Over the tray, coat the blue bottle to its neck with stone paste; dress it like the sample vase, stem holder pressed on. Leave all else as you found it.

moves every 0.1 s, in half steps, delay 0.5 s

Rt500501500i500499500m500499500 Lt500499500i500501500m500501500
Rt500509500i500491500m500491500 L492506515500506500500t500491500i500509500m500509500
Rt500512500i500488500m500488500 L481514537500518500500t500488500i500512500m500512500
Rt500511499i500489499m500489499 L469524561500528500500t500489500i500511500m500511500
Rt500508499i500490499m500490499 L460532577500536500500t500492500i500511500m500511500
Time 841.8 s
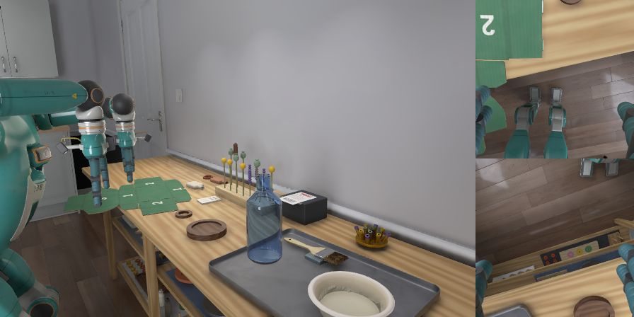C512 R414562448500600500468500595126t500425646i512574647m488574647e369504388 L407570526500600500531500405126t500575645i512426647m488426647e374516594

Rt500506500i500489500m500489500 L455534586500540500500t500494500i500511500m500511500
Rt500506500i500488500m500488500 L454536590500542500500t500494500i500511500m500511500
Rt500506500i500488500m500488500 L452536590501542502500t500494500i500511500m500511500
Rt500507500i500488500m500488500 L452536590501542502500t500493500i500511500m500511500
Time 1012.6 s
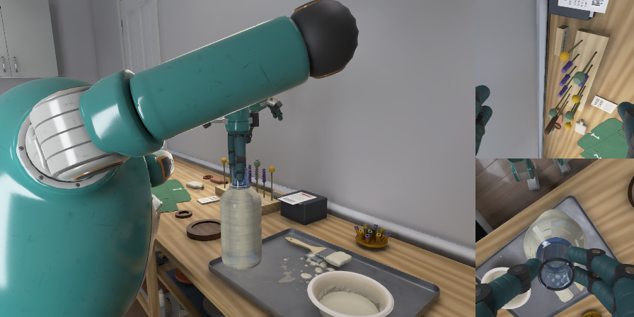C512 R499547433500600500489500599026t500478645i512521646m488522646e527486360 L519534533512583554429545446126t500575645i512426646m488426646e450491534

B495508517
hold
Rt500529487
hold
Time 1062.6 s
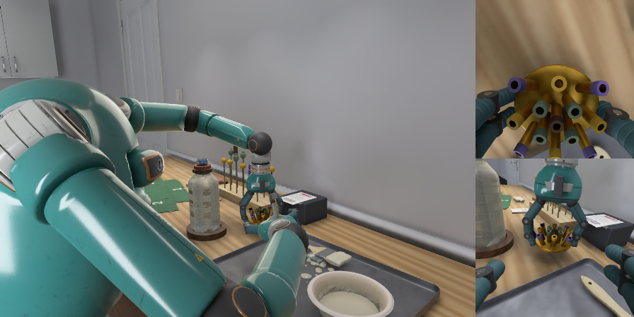C512 R520587454494523597598485509104t500439646i512560647m488560647e496565328 L517600492500600499600500506079t500550645i512455646m488455647e460525539

L500522500
L498512500
hold
hold
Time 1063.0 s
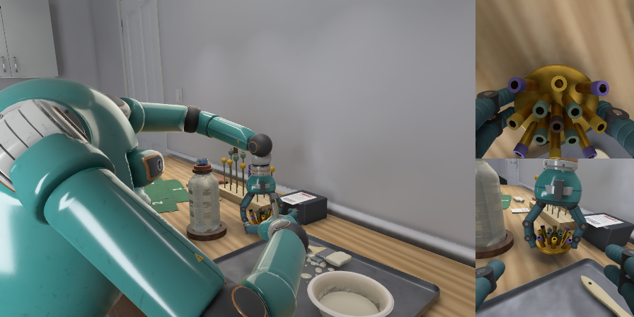C512 R520587454494523597598485509104t500439646i512560647m488560647e496565328 L517603492500600499600500506079t500550645i512455646m488455647e460526539

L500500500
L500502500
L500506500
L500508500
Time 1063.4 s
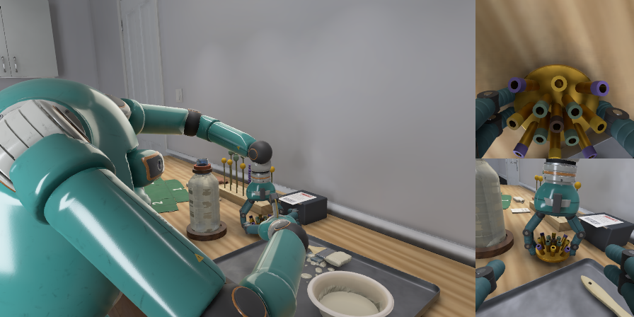C512 R520587454494523597598485509104t500439646i512560647m488560647e496565328 L517607492500600499600500506079t500550645i512455646m488455647e461528538

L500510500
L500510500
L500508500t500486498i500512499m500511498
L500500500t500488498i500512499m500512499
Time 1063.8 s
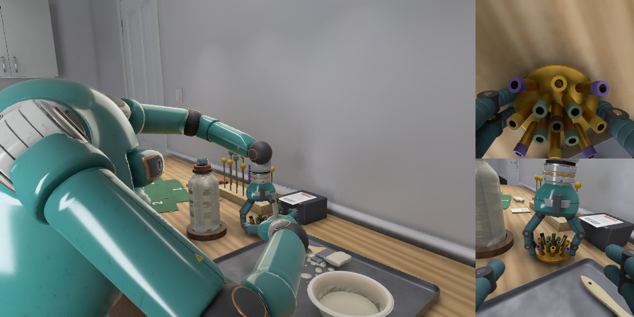C512 R520587454494523597598485509104t500439646i512560647m488560647e496565328 L517607492500600499600500506079t500550645i512455646m488455647e461529538

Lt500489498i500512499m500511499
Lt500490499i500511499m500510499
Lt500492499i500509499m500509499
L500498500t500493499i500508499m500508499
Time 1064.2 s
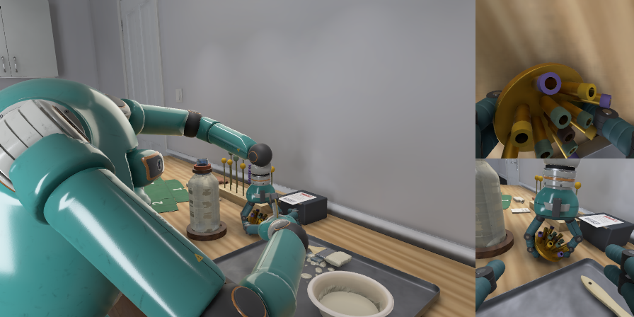C512 R520587454494523597598485509104t500439646i512560647m488560647e496565328 L517609492500600499600500506055t500536645i512465646m488464646e461529538

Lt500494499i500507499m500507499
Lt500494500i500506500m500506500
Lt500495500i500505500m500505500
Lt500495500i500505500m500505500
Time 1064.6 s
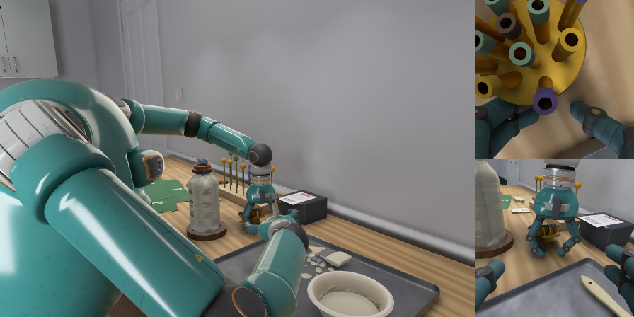C512 R520587454494523597598485509104t500439646i512560647m488560647e496565328 L517609492500600500600500506028t500523643i512478645m488478644e461530538

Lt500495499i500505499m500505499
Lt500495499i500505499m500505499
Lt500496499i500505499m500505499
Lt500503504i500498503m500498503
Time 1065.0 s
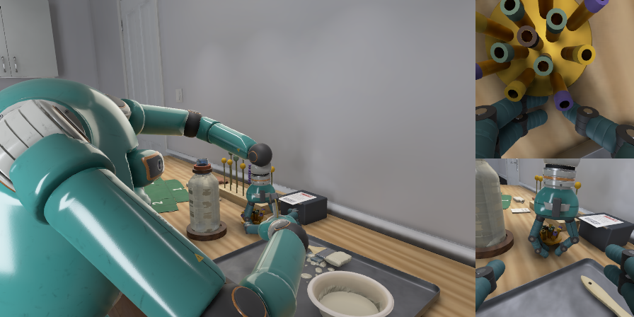C512 R520587454494523597598485509104t500439646i512560647m488560647e496565328 L517609492500600499600500506012t500515642i512486644m488486644e461529538

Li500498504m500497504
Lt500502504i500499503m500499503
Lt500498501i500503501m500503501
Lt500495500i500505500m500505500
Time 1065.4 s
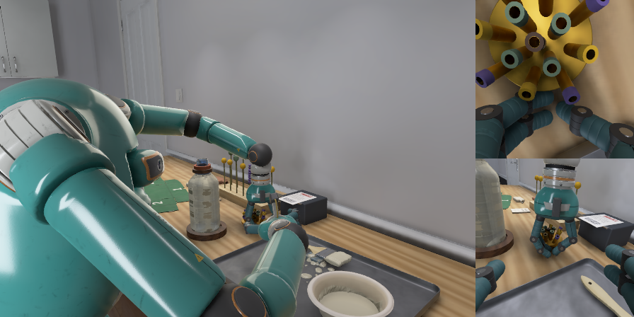C512 R520587454494523597598485509104t500439646i512560647m488560647e496565328 L517609492500600499600500506000t500509641i512492643m488492643e461529538

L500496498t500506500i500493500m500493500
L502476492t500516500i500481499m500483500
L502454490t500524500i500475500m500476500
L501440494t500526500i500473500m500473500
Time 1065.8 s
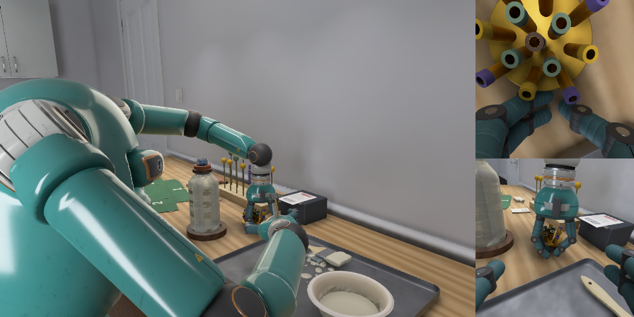C512 R520587454494523597598485509104t500439646i512560647m488560647e496565328 L517609492500600499600500506005t500512646i512490647m488490647e461529538

L497436503502502500500t500527500i500473500m500472500
L495438519502506500500t500525500i500474500m500473500
L489450539500510502500
L485468554500514502500
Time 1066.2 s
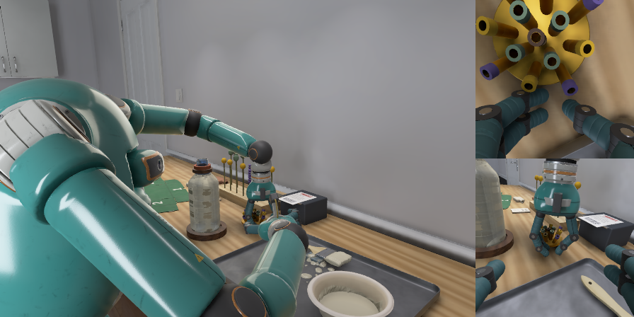C512 R520587454494523597598485509104t500439646i512560647m488560647e496565328 L518605491500600499600500506021t500520646i512482646m488482647e461529538

L482486561500518500500m500497499
L483494556500516500500
L488494542500512500500
L495498523
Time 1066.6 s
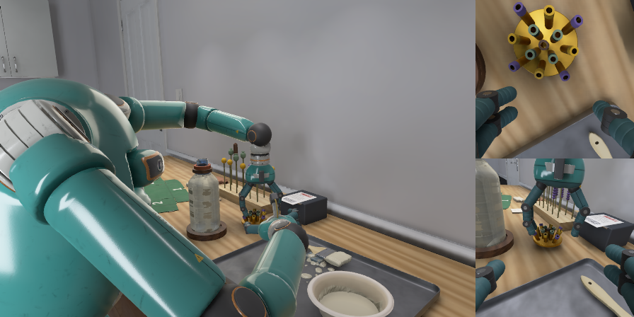C512 R520587454494523597598485509104t500439646i512560647m488560647e496565328 L517592494500600500600500503086t500552646i512449647m488449648e460522540

hold
hold
L500522500500502500500
L500544502
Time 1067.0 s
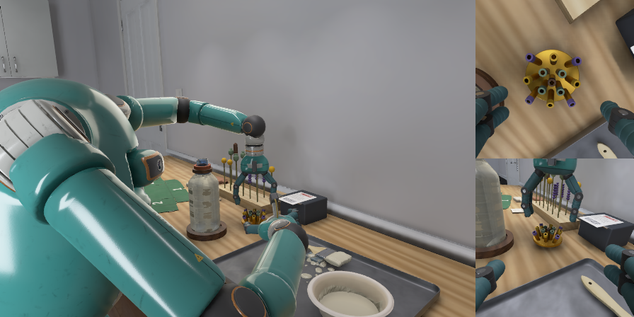C512 R520587454494523597598485509104t500439646i512560647m488560647e496565328 L513589506500600500600500492096t500557646i512444647m488444647e451518545

L500552502
L500548500
L500546500
L498544501
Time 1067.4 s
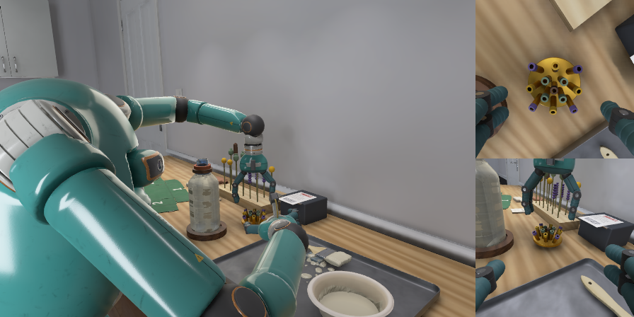C512 R520587454494523597598485509104t500439646i512560647m488560647e496565328 L513589507500600500600500490096t500557646i512444647m488444647e450517546

L500538500
L500534500e507510496
L500520500
L500506500
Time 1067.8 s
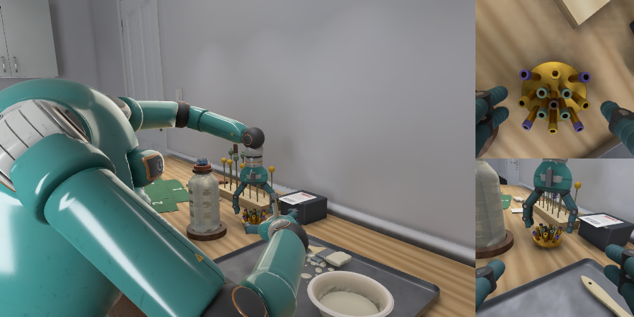C512 R520587454494523597598485509104t500439646i512560647m488560647e496565328 L513600508500600500599500489096t500557646i512444647m488444647e450522545

hold
hold
Lt500494500i500503500m500504500
Lt500493500i500504500m500505500
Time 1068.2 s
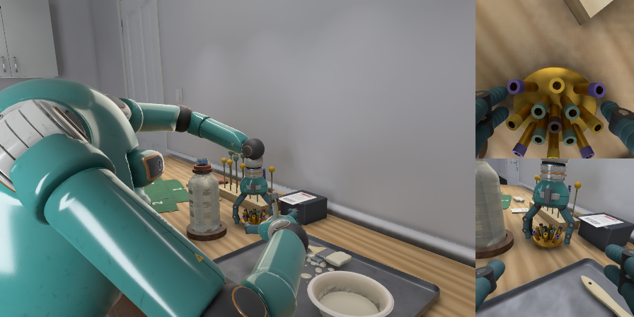C512 R520587454494523597598485509104t500439646i512560647m488560647e496565328 L513608508500600500599500489096t500557646i512444647m488444647e451525545

Li500504500m500505500
Lt500498500i500504500m500505500
Li500504500m500505500
Li500504500m500505500
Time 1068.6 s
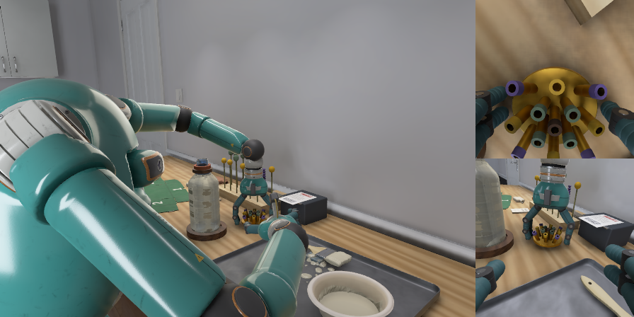C512 R520587454494523597598485509104t500439646i512560647m488560647e497565328 L513608508500600500599500489096t500557646i512444647m488444646e451525545

Lt500498500i500504500m500505500
Lt500497500i500504500m500501500
Lt500501500i500505500
Li500500499
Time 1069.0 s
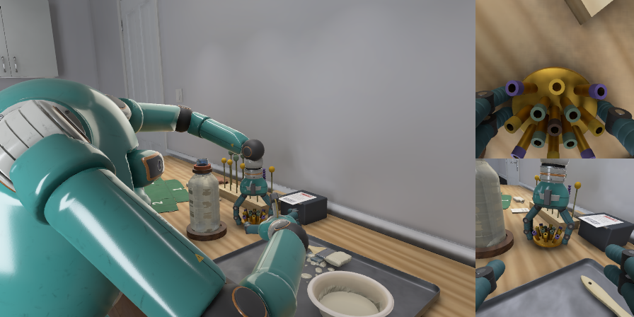C512 R520587454494523597598485509104t500439646i512560647m488560647e497565328 L513608508500600500599500489085t500551646i512449647m488450646e451525545

Lt500495500i500503500m500505500
Lt500488500i500506500m500509500
Lt500484499i500511500m500512500
Lt500486499
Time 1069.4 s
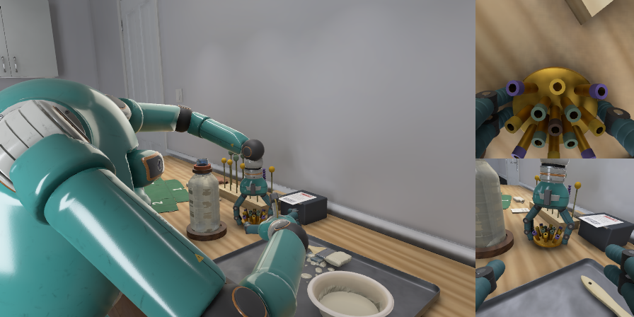C512 R520587454494523597598485509104t500439646i512560647m488560647e496565328 L513608508500600500599500489082t500551646i512452647m488452646e451525545

Lt500485499i500512500m500513500
hold
hold
L502484492
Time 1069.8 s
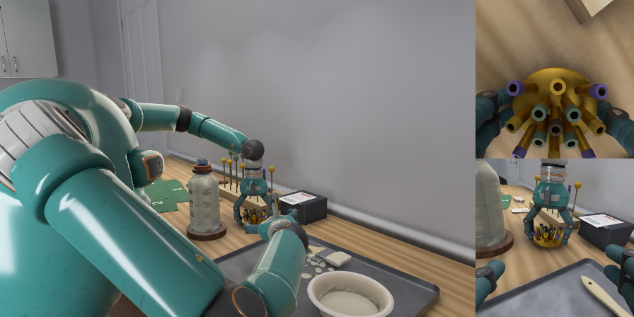C512 R520587454494523597598485509104t500439646i512560647m488560647e497565328 L513608508500600500599500489080t500550646i512453646m488453646e451525545

L506472483500496500500
L512476468500490500500
L513490452500486502500
L517498446500484500500
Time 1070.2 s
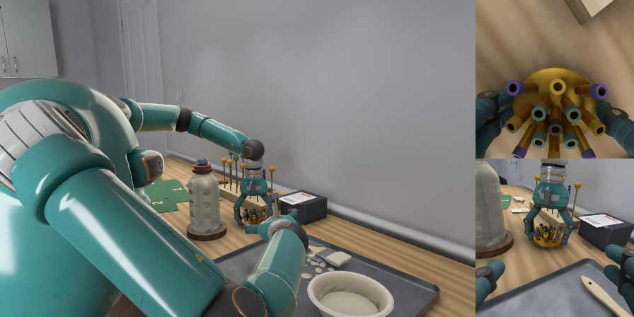C512 R520587454494523597598485509104t500439646i512560647m488560647e497565328 L513608508500600500599500489079t500550646i512454647m488454647e451525545

L516500448500484500500
L511508461500488500500
L507516477500492500500
L502518490
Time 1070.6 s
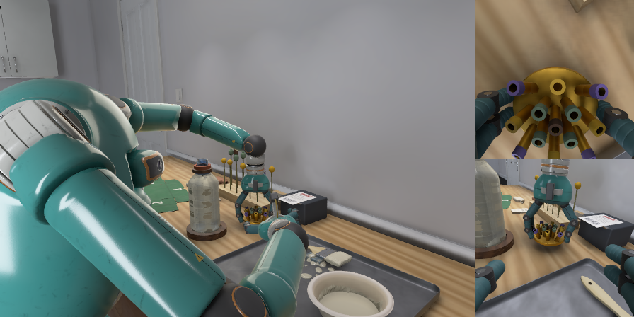C512 R520587454494523597598485509104t500439646i512560647m488560647e497565328 L514604503500600500600500494079t500550646i512454647m488454647e453525544

L501516496
hold
hold
hold
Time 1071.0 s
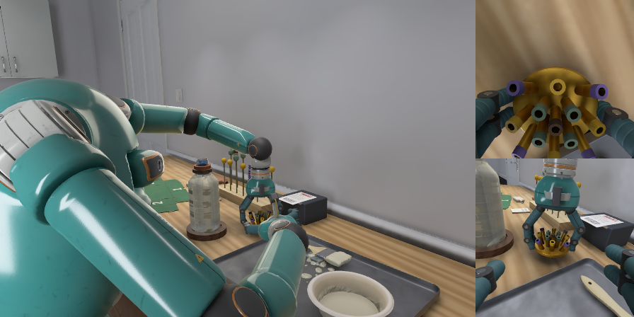C512 R520587454494523597598485509104t500439646i512560647m488560647e497565328 L517605493500600500600500504079t500550646i512454647m488454647e460527539

L500500500t500492500i500506500m500506500
Lt500501500i500500501m500500501
Lt500502500i500499500m500499500
Lt500502500i500497500m500498500
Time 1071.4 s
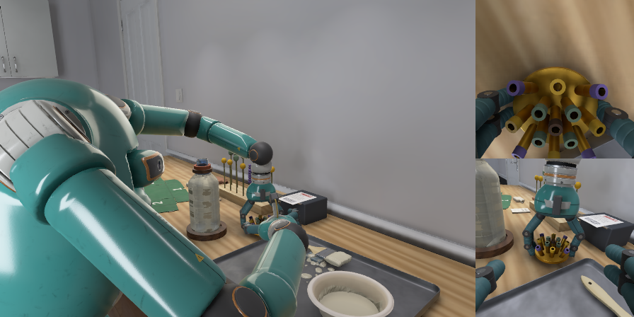C512 R520587454494523597598485509104t500439646i512560647m488560647e497565328 L517608492500600500600500505079t500550646i512454647m488454647e461530538

Lt500503500i500496500m500496500
Lt500507500i500492500m500492500
Li500492500m500492500
hold
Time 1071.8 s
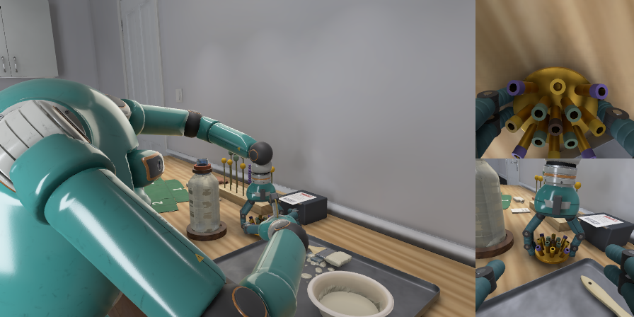C512 R520587454494523597598485509104t500439646i512560647m488560647e497565328 L517608492500600500600500505081t500551646i512453647m488452647e461530538

hold
hold
hold
hold
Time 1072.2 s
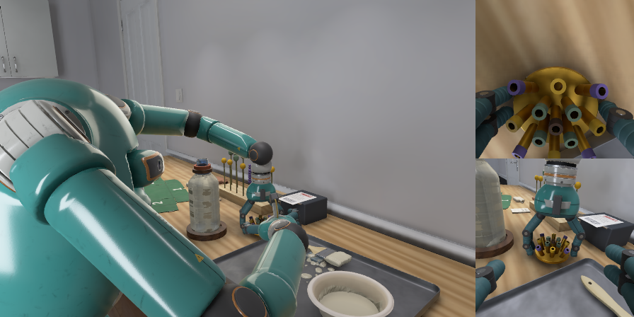C512 R520587454494523597598485509104t500439646i512560647m488560647e496565328 L517608492500600500600500505092t500556646i512447647m488447647e461529538

hold
hold
R500506510 L500486500
R497518530 L500462500
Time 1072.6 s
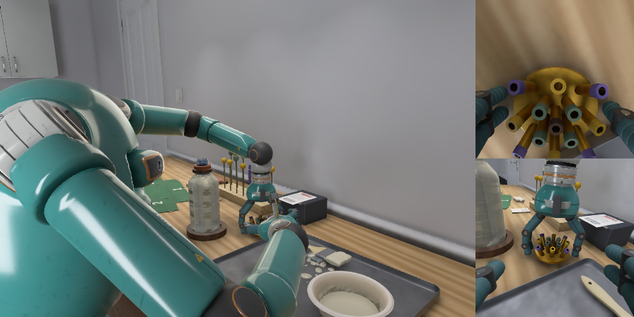C512 R520587454494523597598485509104t500439646i512560647m488560647e496565328 L517608492500600500600500505099t500559646i512444647m488443647e461529538

R496532552 L501442502
R494542570 L500432502
R494546579 L501426513
R494542577 L504420526
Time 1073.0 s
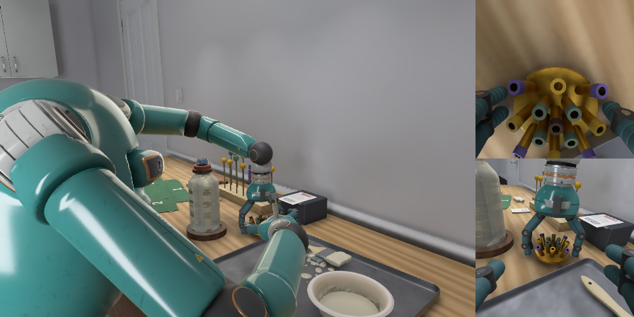C512 R520587454494523597598485509104t500439646i512560647m488560647e497565328 L517608492499600500600501505099t500559646i512444647m488443647e461529538

R494534568 L505418538500500502500
R495524558 L506414546
R496518551 L506412553499498504500
R499514549e498500551 L508410555e484452507
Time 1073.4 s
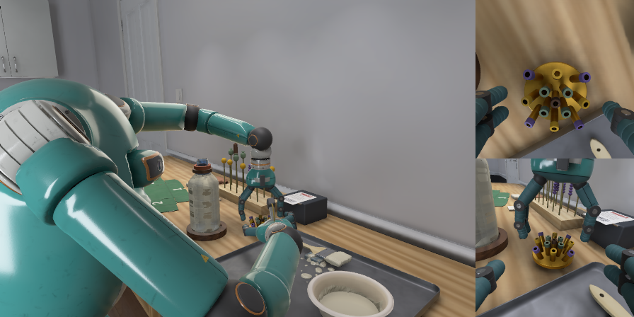C512 R519595466494522597598485510104t500439646i512560647m488560647e496570339 L517595493500600500600500505099t500559646i512443647m488443647e460524539

R499512547 L509414558501500502500
R498510543 L510418562501500502500
R497508530 L511426568
R499504514 L511432576500500502500
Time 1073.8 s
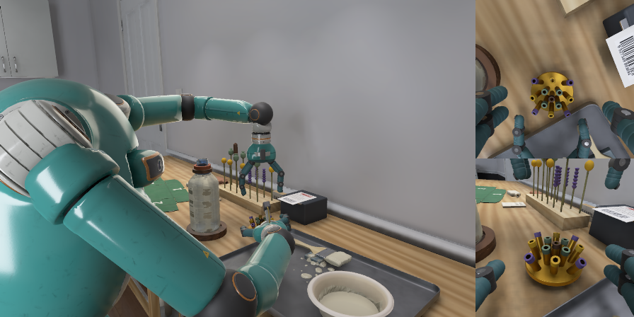C512 R518602480494522597598485510104t500439646i512560647m488560647e494575354 L519577502499600500600501505099t500559646i512443647m488443647e456515542

L513442585499500504500
L514452590501500504500
L514466591
L515478594501500502500
